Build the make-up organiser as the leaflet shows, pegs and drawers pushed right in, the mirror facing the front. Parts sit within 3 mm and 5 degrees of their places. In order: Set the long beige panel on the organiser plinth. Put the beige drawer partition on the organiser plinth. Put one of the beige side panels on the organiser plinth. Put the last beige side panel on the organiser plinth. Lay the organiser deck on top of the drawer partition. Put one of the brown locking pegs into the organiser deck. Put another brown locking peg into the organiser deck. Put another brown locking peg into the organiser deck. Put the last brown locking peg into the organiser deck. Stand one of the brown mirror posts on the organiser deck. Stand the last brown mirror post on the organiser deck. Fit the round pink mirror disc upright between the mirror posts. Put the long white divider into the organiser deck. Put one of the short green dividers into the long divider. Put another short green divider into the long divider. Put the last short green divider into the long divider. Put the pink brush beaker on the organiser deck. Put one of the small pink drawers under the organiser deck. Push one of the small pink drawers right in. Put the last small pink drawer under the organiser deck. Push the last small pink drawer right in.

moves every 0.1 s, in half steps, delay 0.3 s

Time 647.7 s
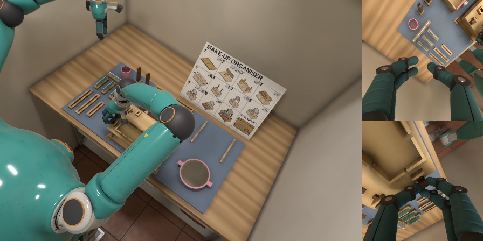C557 R465729388472596505414478454000t500491645i512514647m488501644e519637331 L448678452499600500509500400016t500517645i512484646m488484646e385644422

R510502494
hold
Rt500505498i500489495
R501502498t500502500i500496499m500499500
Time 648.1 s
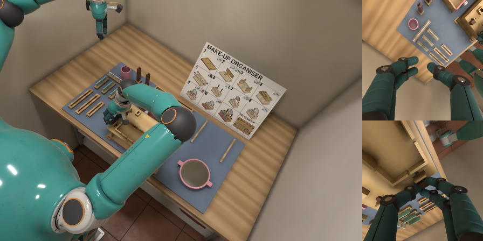C557 R467729387472596505414478454000t500491645i512514647m488501644e520637330 L448678452499600500509500400016t500517645i512484646m488484646e385644422

Rt500499500i500501500m500501500
Rt500498500i500502500m500502500
Rt500496500i500503500m500504500
Rt500495500i500504499m500505500
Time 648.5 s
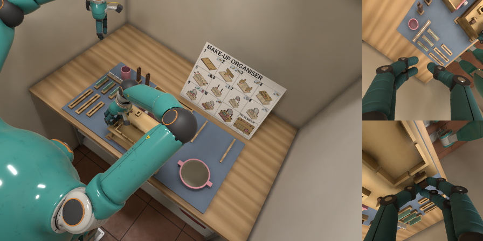C557 R467729386472596505414478454000t500491645i512514647m488501644e520637330 L448678452499600500509500400016t500517645i512484646m488484646e385644422

Rt500490501i500506500m500513502
Rt500488501i500504499m500513502
Rt500488502i500501500m500511502
Rt500488502i500498500
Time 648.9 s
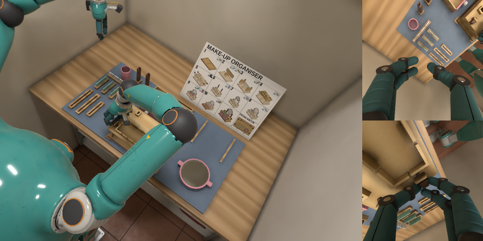C557 R468729386472596505414478454004t500489644i512518647m488504644e520637330 L448678452499600500509500400016t500517645i512484646m488484646e385644422

R502498501t500490503m500503501
R504478506499496497500t500490503i500498500m500502501
R508456517496488494500t500494502i500499500m500501500
R516454541489466486500t500505499i500497499m500498499
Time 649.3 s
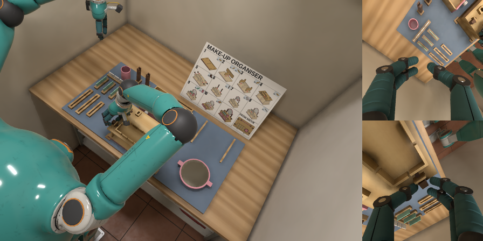C557 R467729386472596505414478454019t500482644i512521646m488516646e520637330 L448678452499600500509500400016t500517645i512484646m488484646e385644422

R523468564483444481500t500513496i500494498m500494498
R526484576481434475500t500502499i500499500m500501500
R528494577483432470500t500503499i500497500m500499500e415532586
R527500575489432468500t500497502i500503501m500504501e410532577
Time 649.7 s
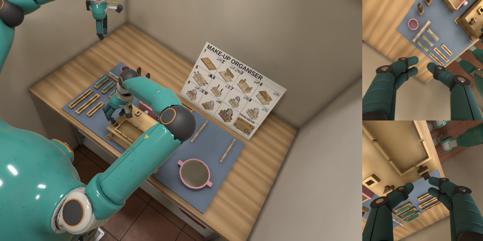C557 R470722390477597499419480444026t500475646i512519647m488518646e518636332 L449678452499600500509500400016t500517645i512484646m488484646e385644422

R528500573493430468500m500503501e413530563
R528502573497430465500
R529502574501432465500
R529500574505430465500
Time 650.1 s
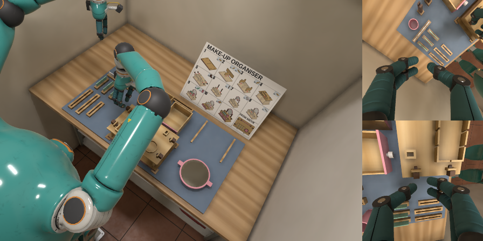C557 R476720406503598481452484414018t500481644i512516646m488516646e501644350 L448678452499600500509500400016t500517645i512484646m488484646e385644422

R531502570509430467500i500501500
R531502570513430468500
R531502570516430470500
R533502571522428473500
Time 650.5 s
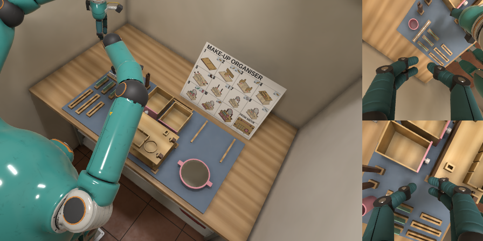C557 R483720421535593489498490401021t500480646i512518646m488519647e487650359 L448678452499600500509500400016t500517645i512484646m488484646e385644422

R533502571525430476500
R532504568525430479500
R530506563526434483500
R523514546520450490500e536496484
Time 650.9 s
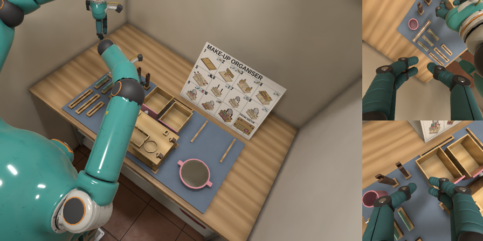C557 R490720437552583522545495411022t500480646i512519646m488519647e486648358 L448678452499600500509500400016t500517645i512484646m488484646e385644422

R512524526513470495500e520506496
R504518511507484499500e513508500
Re505500498
hold
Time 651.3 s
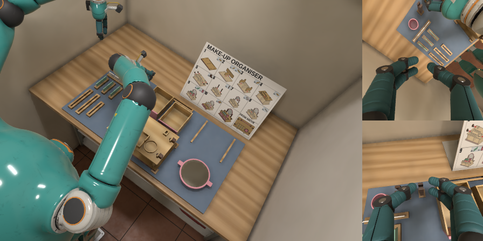C557 R497721451545569557579499439022t500480646i512519646m488519647e494647355 L448678452499600500509500400016t500517645i512484646m488484646e385644422

hold
R500504500
hold
R500508500
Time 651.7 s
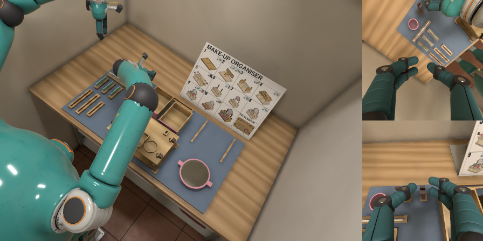C557 R497723452541567562583500444022t500480646i512519646m488519647e495647355 L448678452499600500509500400016t500517645i512484646m488484646e385644422

R496520498
R496532498
R498534499
R500532500
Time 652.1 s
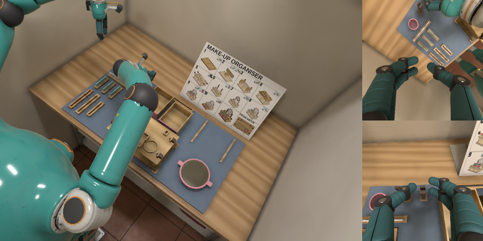C557 R497724452541567562583501444022t500480646i512519646m488519647e495648355 L448678452499600500509500400016t500517645i512484646m488484646e385644422

R500532500
R500524500499500502500
R500510500
hold
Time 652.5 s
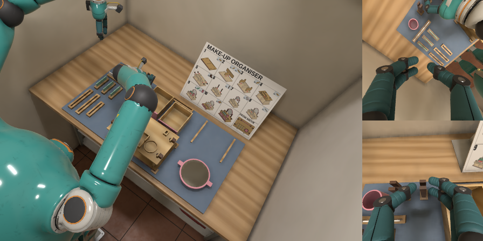C557 R497731452541567562583500444022t500480646i512519646m488519647e495652357 L448678452499600500509500400016t500517645i512484646m488484646e385644422

Rt500505500i500496500m500496500
Rm500495500
Rt500506500i500495500m500495500
Rt500506500i500495500m500495500
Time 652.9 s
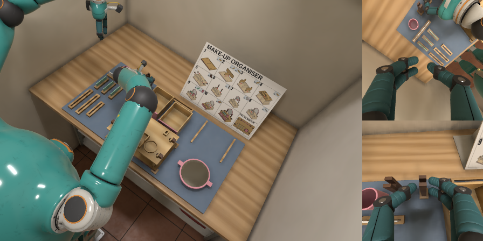C557 R497734452540568561583501444022t500480646i512519646m488519647e495654358 L448678452499600500509500400016t500517645i512484646m488484646e385644422

Rt500505500i500495500m500495500
Rt500506500i500495500m500495500
Rt500504498i500497499m500497499
Rt500512494i500492496m500491496
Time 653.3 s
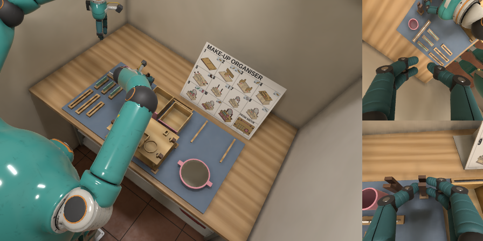C557 R497734452540568561583501444010t500486646i512514647m488514647e495654358 L448678452499600500509500400016t500517645i512484646m488484646e385644422

Rt500519489i500486493m500485493
Rt500521489i500484493m500483492
R500498500
R500488500
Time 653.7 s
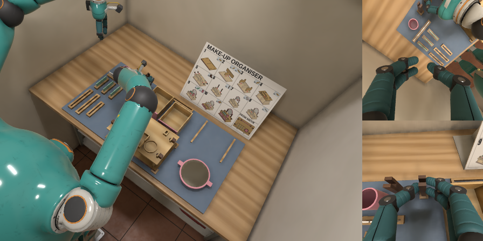C557 R497734452540568561583501444007t500488646i512513646m488512647e495654357 L448678452499600500509500400016t500517645i512484646m488484646e385644422

R500474500
R500466500
R500468500
R500480500
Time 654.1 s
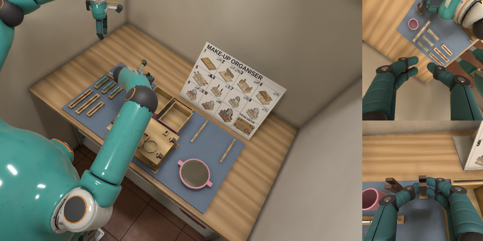C557 R497732452540568561583501444006t500489645i512512646m488512647e495653357 L448678452499600500509500400016t500517645i512484646m488484646e385644422

hold
hold
R498492481
R495482458
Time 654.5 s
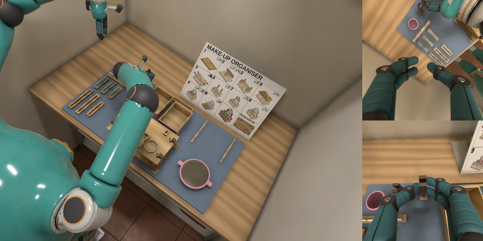C557 R497727452540568561583501444006t500489645i512512646m488512647e496650356 L448678452499600500509500400016t500517645i512484646m488484646e385644422

R492470437501502498500e509444467
R491468421498502499500e510438460
R490464413e528446451
R491462412498502499500e540458448
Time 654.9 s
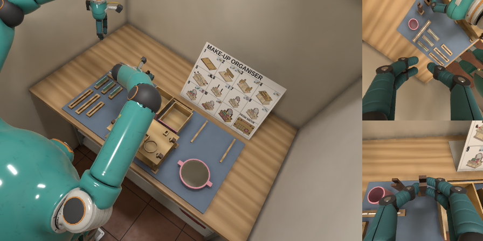C557 R496724446541568562583501444006t500489645i512512646m488512647e497646353 L448678452499600500509500400016t500517645i512484646m488484646e385644422

R492466410e537464449
R491460412498502499500e541470446
R489462411
R488464413e535478446
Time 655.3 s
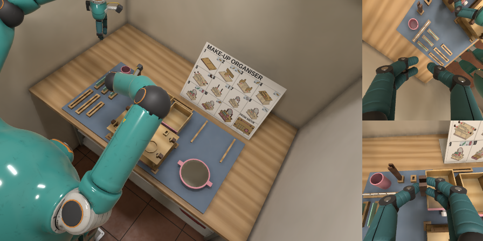C557 R494717427542568561583500444006t500489645i512512646m488512647e502635343 L448678452499600500509500400016t500517645i512484646m488484646e385644422

R488464417e534482447
R491470421497502501500e527486453
R495490445e511488472
R497512470e500498496
